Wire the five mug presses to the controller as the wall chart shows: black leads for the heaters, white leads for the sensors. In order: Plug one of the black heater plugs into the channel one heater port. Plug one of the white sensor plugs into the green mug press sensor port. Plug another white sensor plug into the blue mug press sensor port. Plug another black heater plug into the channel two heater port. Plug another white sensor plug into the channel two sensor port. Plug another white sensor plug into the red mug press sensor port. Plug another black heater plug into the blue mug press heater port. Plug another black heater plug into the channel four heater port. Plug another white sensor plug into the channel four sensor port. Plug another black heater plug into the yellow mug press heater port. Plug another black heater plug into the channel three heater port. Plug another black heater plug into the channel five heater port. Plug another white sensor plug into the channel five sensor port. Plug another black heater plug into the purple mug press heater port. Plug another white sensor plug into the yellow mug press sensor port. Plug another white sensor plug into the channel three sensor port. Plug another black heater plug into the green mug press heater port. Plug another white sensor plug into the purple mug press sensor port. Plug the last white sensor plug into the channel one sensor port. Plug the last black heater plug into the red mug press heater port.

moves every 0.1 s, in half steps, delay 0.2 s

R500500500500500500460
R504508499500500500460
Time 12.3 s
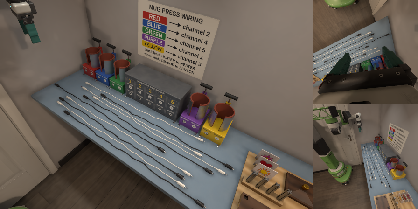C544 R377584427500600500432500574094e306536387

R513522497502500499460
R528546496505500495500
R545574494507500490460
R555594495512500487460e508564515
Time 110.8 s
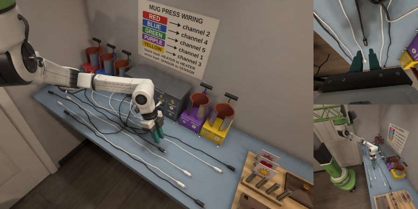C544 R514665367535591476556500583022e414614402

R517556492
R512556493
R505546495
R502534499
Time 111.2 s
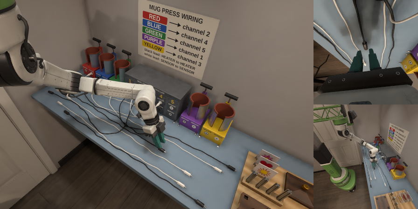C544 R517675365535591476556500583022e416618398

R500522500
R500510500
hold
R499500502
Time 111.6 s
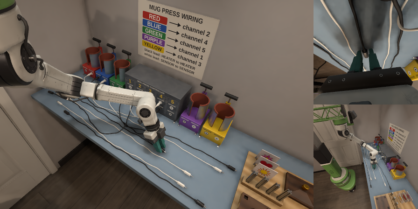C544 R517682365535591476556500583022e416620396

R499500502500500500478
hold
R500500500
hold
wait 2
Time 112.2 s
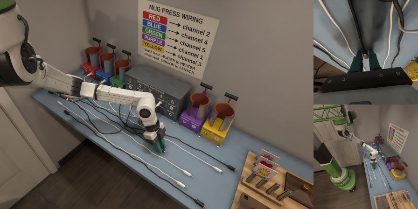C544 R517682365535591476556500583015e416620397

hold
hold
R502484499
R505462497500496500500
R512434495500482500500
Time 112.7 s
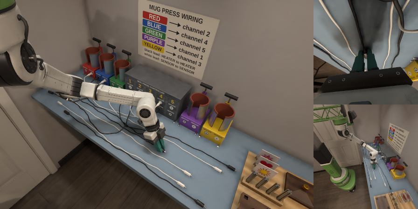C544 R517681365535591476556500583014e416619397

R518416495500464500500e510494507
R534418499500448500500
R551432504500440500500
R564462508500436500500
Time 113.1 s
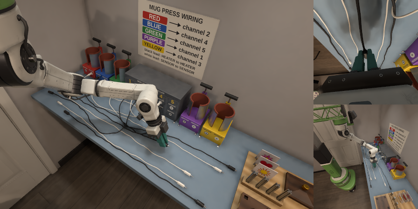C544 R522665365540591485535500594014e419619398

R570488511500436500500
R571504514501436498500
R568510515502436499500
R568512515502436501500e580504467
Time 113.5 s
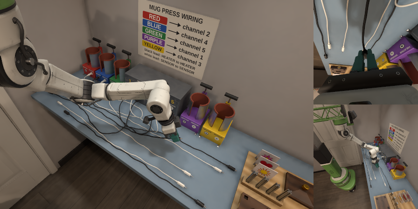C544 R536661367542591504488501599014e434623391

R568514515500436500500e586494468
R573514514501436498500e590488467
R575516515502436499500e597478467
R577522515502442501500
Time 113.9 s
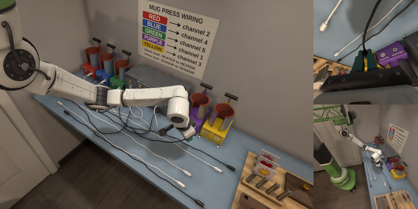C544 R551664370535591523444500583014e452623384

R576528519501450498500
R558540523501468498500
R536546527501484498500
R523532527501494498500
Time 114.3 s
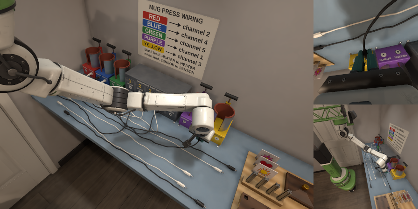C544 R565670374524591534418500558014e471616377

R518514526
R510504515500500500500
hold
hold
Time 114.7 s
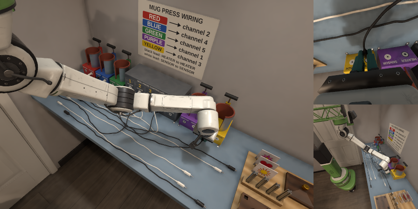C544 R569674379523591535417500555014e474615376

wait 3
R503498505
R506498510
R507498510
R507498510
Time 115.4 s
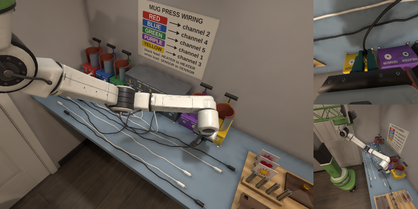C544 R570674380523591535417500555014e474614376

R507500510
R509498513
R512498516
R514498518
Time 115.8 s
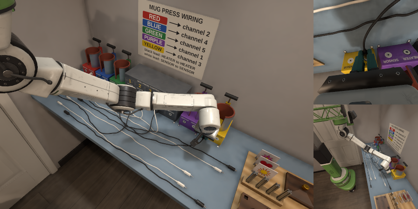C544 R571674381523591535417500555014e475613376

R512498518
hold
hold
R503498505
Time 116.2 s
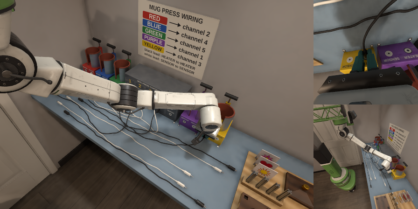C544 R572674383522591534417499555014e476612376

R499498498
hold
R499498498
hold
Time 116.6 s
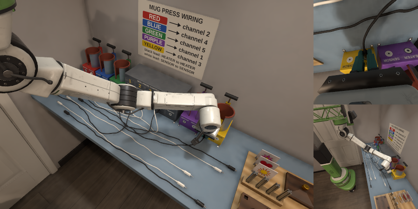C544 R572674383523591535417500555014e476613376

hold
R498498499500500500513
hold
hold
R499498498
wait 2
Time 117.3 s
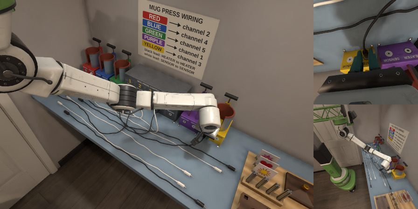C544 R572674383523591535417500555027e475613376

R497492497
R493478490
R485452479500498500495e492498512
R474424466500492500500e494496515
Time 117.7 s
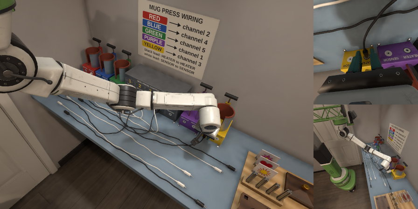C544 R571672382523591535417500555027e475613376

R458418472500488500500e485502517
R437436488500484500500e467514520
R413462515499480502500
R395486535499476502500
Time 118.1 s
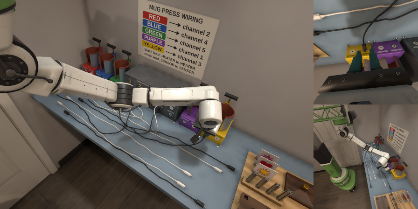C544 R562657377521590537413501549022e470614380

R383500548501472502500
R378504551501468502500e406542509
R378504551499466502500e406538502
R378504551499464502500e408538493
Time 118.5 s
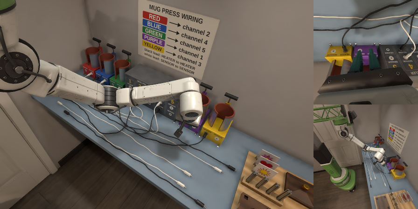C544 R538656385514591540405500531022e452623383

R385502547500464500500e416528497
R397502542502466501500e425488545
R401502541501468502500e430454580
R391504546499466504500e423444582
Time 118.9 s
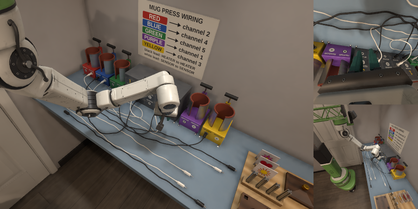C544 R515656394504590542400502507022e434627386

R381504547498460501500e412450562
R376504550499458502500e407450551
R376502548499458502500e407440551
R378504549499460502500e407426551
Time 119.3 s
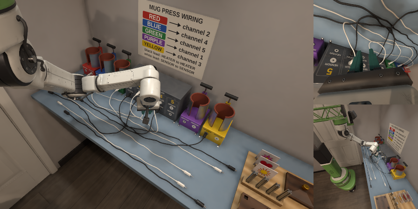C544 R491657404492590542402501480022e415617400

R378504549498460501500e406416546
R376502548498460501500e408406540
R376502548499462502500e412398533
R376502548500464500500e409412512
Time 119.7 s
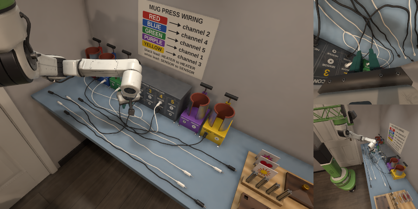C544 R465658414480591537412500453022e395599409

R378502549498464499500e402444485
R379502547498468499500e402466464
R381502545499470502500e407474455
R381502545499474502500e416476451
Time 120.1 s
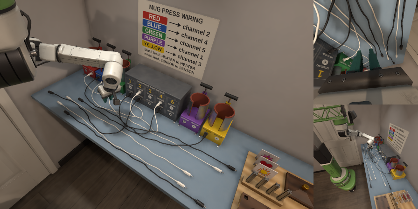C544 R439658424472591531427500432022e374586407

R385502547500478500500e422474451
R402504539500484500500e439476458
R423504530500488500500
R445512524500492500500e471506469
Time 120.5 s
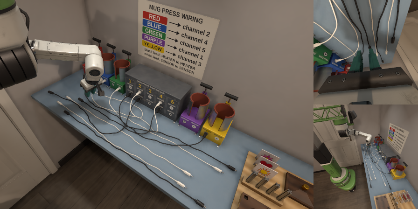C544 R415659433467591526439500421022e358581397

R461518522e484514477
R474524520
R481524517
R489516509
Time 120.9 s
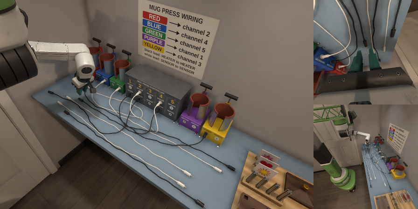C544 R406663438466591524442500419022e354582392

R495506503
hold
hold
R497510503
